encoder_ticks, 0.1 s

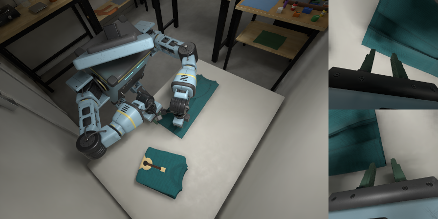R joints 129 37 -100 130 84 -78 95, 399 -107 887, 14 7 -99, 0 -100 -7, 37. L joints 128 -1 -99 70 99 -88 -94, 535 -50 907, 1 7 -100, -27 96 6, 38. Torso joints 367. Base. Camera 773 -347 1726, -40 32 -86, 78 61 -13
3513,2463,909,3529,3000,1156,3127,37,3502,2032,927,2840,3172,1046,977,38,367,0,0,2048

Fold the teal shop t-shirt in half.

3506,2458,906,3525,2991,1160,3131,37,3484,1990,925,2789,3159,1046,907,38,367,0,0,2048
